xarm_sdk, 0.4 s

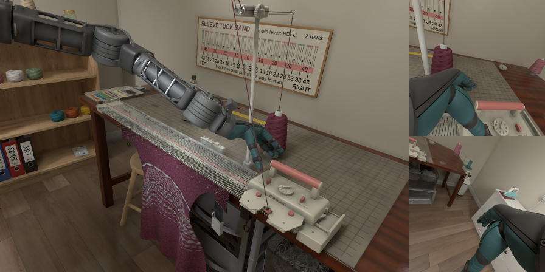R 369 -543 1007, 0 0 -100, 100 0 0, 96, tips 15 -12 123, 21 106 124, 4 106 125, -13 107 122. L 795 220 871, 62 -41 -67, -56 -83 0, 96, tips 15 12 123, 21 -104 125, 4 -106 125, -13 -106 122. Base. Camera 642 -410 1224, -3 90 -43, 100 6 6
right.set_servo_cartesian([369.0, -543.3, 1006.5, 180.0, 0.0, 90.0])
right.set_gripper_position(850)
right.move_thumb(14.9, -12.0, 123.1)
right.move_index(21.1, 105.6, 124.2)
right.move_middle(3.9, 106.3, 125.3)
right.move_ring(-12.6, 106.7, 121.6)
left.set_servo_cartesian([794.7, 220.3, 871.4, -179.7, -47.9, -34.3])
left.set_gripper_position(850)
left.move_thumb(14.9, 12.1, 123.0)
left.move_index(21.3, -104.2, 124.7)
left.move_middle(4.3, -106.0, 125.0)
left.move_ring(-12.5, -106.2, 121.9)
base.move(0.0, 0.0, 0.0)

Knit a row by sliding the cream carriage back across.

right.set_servo_cartesian([368.8, -542.9, 1006.3, 180.0, 0.0, 90.0])
left.set_servo_cartesian([707.1, 227.0, 909.5, -179.3, -39.1, -37.6])
left.move_thumb(15.0, 11.9, 122.9)
left.move_index(21.6, -105.0, 124.4)
left.move_middle(4.4, -105.8, 125.2)
left.move_ring(-12.6, -106.4, 121.8)
base.move(0.0, -0.2, 0.0)
